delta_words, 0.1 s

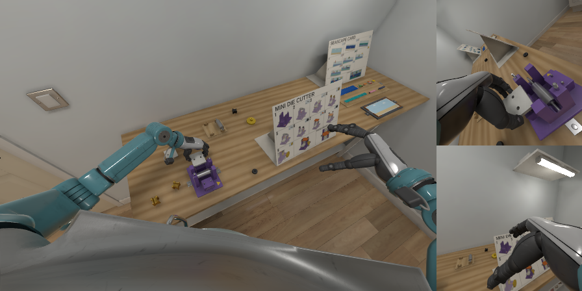R 294 342 234, -58 64 50, 35 -35 87, 96, tips 15 -12 123, 21 106 124, 4 106 125. L -95 596 361, 0 100 0, -91 0 -42, 53, tips 15 -14 124, 24 -81 125, 6 -81 125. Base. Camera 1552, 0 82 58, 100 0 0

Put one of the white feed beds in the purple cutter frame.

R right 0 L right 3 down 18 near 7 tipaway 0 close 15t501479497i499511499m500510498 B500500500
